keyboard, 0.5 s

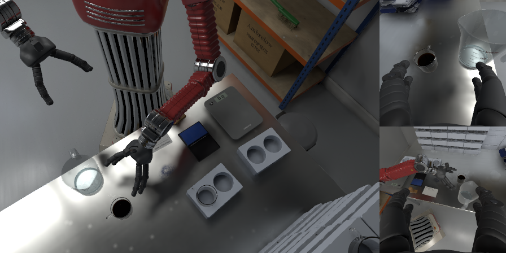R -317 728 491, 60 66 -45, -63 5 -77, 126, tips 18 -74 147, 18 74 147, -18 74 147, -18 -74 147. L -173 992 293, -51 64 -58, -70 9 71, 126, tips 18 74 147, 18 -74 147, -18 -74 147, -18 74 147. Camera 1098, 5 89 44, 100 -5 0

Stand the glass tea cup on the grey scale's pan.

L> d18 r14 s56 i13 q5 l7
